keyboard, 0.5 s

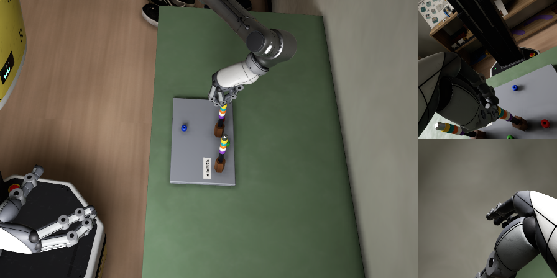R -165 887 531, 63 -7 77, 77 4 -63, 104, tips 9 -10 133, 25 112 135, 7 113 135, -11 113 131. L 153 1277 1077, 0 100 -1, 98 0 22, 4, tips 17 -39 134, 26 -57 135, 7 -60 135, -11 -47 60. Base. Camera 1444, 7 80 59, 100 -9 0

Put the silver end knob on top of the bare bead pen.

R> w1 L> z4 thumb 3 15 5 index 2 -9 3 middle 0 -9 4
